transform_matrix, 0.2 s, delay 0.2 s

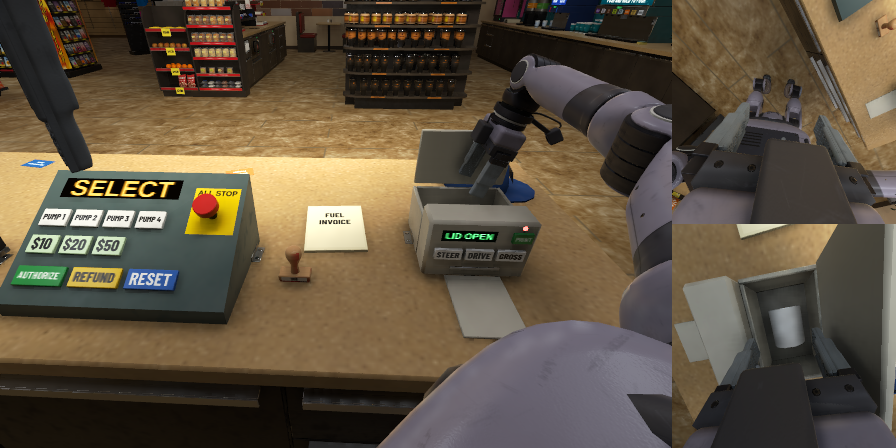R 404 -694 153, 23 16 -96, 71 -71 5, 76. L 341 -19 402, 0 0 -100, 0 -100 0, 94. Camera 124 -60 463, 62 -56 -55, -67 -74 0
right matrix: 0.669 0.706 0.234 0.404 0.689 -0.707 0.161 -0.694 0.279 0.053 -0.959 0.153; gripper: 0.076
left matrix: 1.000 0.001 -0.001 0.341 0.001 -1.000 0.000 -0.019 -0.001 0.000 -1.000 0.402; gripper: 0.094

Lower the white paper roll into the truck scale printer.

right matrix: 0.669 0.706 0.232 0.369 0.689 -0.706 0.163 -0.659 0.279 0.051 -0.959 0.218
left matrix: 1.000 0.001 0.000 0.341 0.001 -1.000 -0.001 -0.019 0.000 0.001 -1.000 0.402
